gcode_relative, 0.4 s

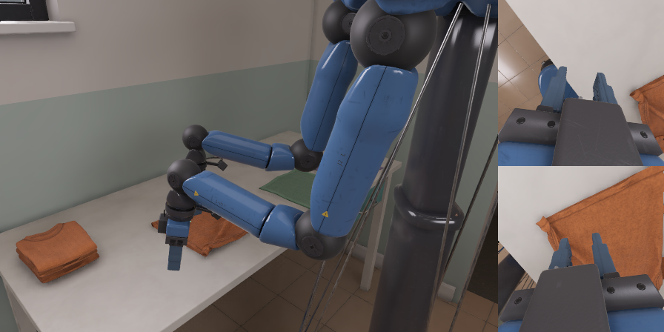R 477 -174 919, 5 5 -100, 67 -74 0, 33. L 466 72 919, 14 4 -99, 18 -98 -1, 42. Base. Camera 232 776 1484, 7 -91 -40, -100 -9 2

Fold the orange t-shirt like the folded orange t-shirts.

T1 G91 G1 X44.8 Y-22.5 Z-16.0 A-0.9 B1.0 C3.7 S33.1
T2 G91 G1 X-12.0 Y-54.4 Z-15.8 A-1.5 B2.4 C14.3 S42.1
